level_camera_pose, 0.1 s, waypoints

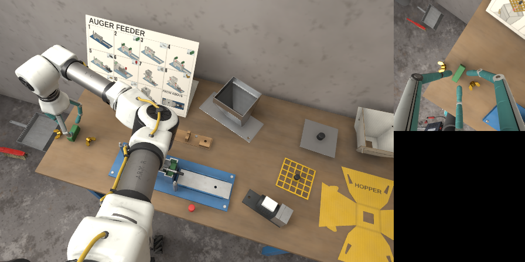R -419 863 458, -8 100 2, 97 9 -21, 43, tips 0 -28 200, 24 14 200, -24 14 200. Base. Camera 933, 4 89 46, 100 -4 0
R395716364492600502597509479043t500500500i500500500m500500500 B500500500

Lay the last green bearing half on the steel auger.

R396723364492600502598508480043
